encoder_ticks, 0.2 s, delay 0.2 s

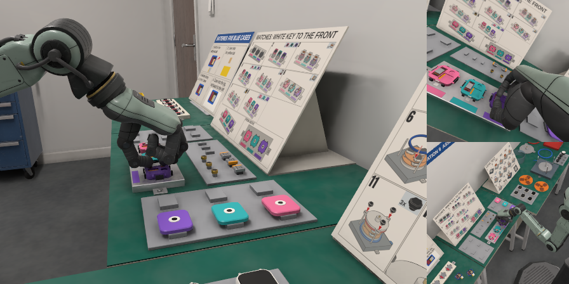R joints -7 -3 111 15 -73 -9, 526 131 823, -5 14 -99, 94 33 0, 2, tips 23 41 129, 25 70 131, 8 54 76, -13 52 68. Torso joints 672. Camera 709 -461 1050, -12 95 -28, 99 12 -3
1974,2009,3315,2220,1215,1940,2,23,41,129,25,70,131,8,54,76,-13,52,68,672

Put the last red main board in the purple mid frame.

1972,2016,3322,2217,1197,1940,5,23,39,129,25,72,131,8,54,76,-13,52,68,672
